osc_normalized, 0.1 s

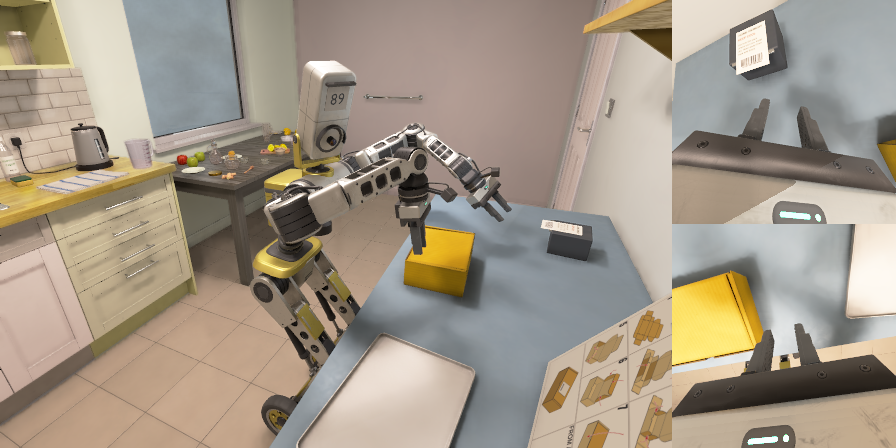R 428 -208 1022, 18 0 -98, 1 -100 0, 30. L 601 240 963, 73 4 -68, -36 -82 -45, 40. Base. Camera 584 -982 1434, -40 82 -42, 90 43 -2

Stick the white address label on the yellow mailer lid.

[0.000, 0.000, 0.000, 0.000, 0.000, 0.000, 0.45, 0.041, 0.028, 0.001, 0.084, -0.047, -0.064, 0.29, 0.000, 0.000, 0.000]
